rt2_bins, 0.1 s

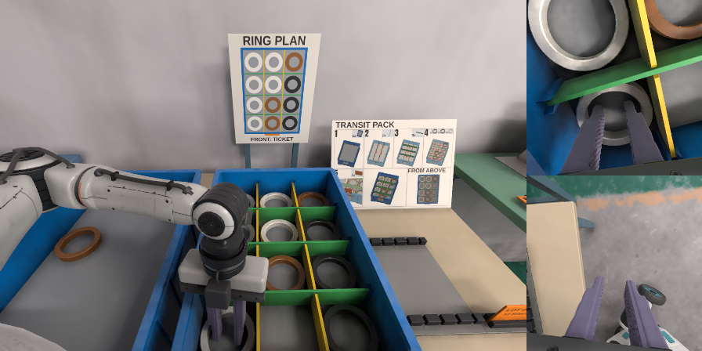R 370 -430 955, 0 0 -100, -96 -29 0, 28. L 277 180 815, -19 -7 -98, 34 -94 0, 28. Base. Camera 148 41 1291, 72 38 -58, 47 -89 0

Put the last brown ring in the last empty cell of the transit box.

0 128 128 128 128 128 128 199 128 128 130 128 128 128 200 128 128 128
